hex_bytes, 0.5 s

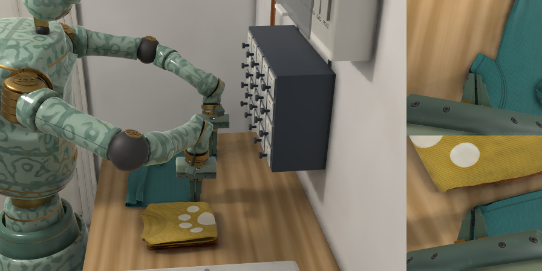R -31 865 1297, -4 100 -1, -100 -4 -7, 5. L 23 859 1565, 2 93 -36, -100 -1 -7, 2. Base. Camera 1631, 0 46 89, 100 1 0

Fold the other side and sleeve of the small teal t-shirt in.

7FB8407698E77F67FDF1C8A089D66D9067A785BFF1800800800
